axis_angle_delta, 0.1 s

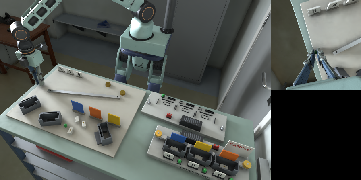R 492 -401 913, 1 0 -100, 3 100 0, 11. Base. Camera 1070 284 1616, -69 -20 -70, -32 95 5

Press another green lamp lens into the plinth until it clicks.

position: 0.0 0.0 0.0; gripper: 0.0
base: 0.0 0.0 0.0
